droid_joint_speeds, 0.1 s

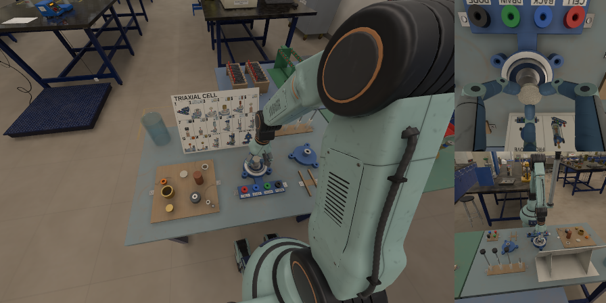R joints 0 20 121 1 30 -61, 393 4 72, 0 1 -100, 50 87 1, 33, tips 0 -26 132, 21 12 132, -21 11 132. Torso joints 272. Base. Camera 43 198 683, 56 -9 -82, -16 -99 0

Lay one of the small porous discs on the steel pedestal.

[0.01, 0.08, 0.03, 0.01, -0.11, -0.01, 0.87, 0.000, 0.000, 0.000, 0.000, 0.000, 0.000, 0.000, 0.000, 0.000, 0.000, 0.000, 0.000, 0.00]
